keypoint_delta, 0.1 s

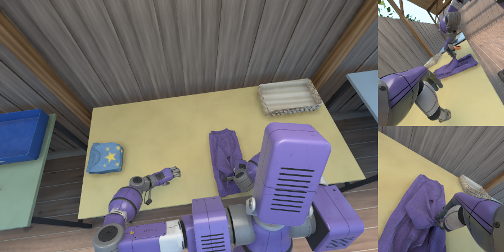R 195 1087 323, 0 100 1, 22 -1 98, 0, tips 14 48 123, 22 54 127, 4 45 124, -12 47 122. L -145 1059 275, 27 95 16, -81 31 -50, 57, tips 15 -11 124, 21 -83 125, 4 -83 125, -12 -83 121. Base. Camera 1943, -5 87 49, 100 6 0

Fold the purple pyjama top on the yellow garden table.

R507511493500500500502500499t505530483i496476489m502491495r500501500 L500501500504498502496501497t500500500i500500500m500500500r500500500 B500500500
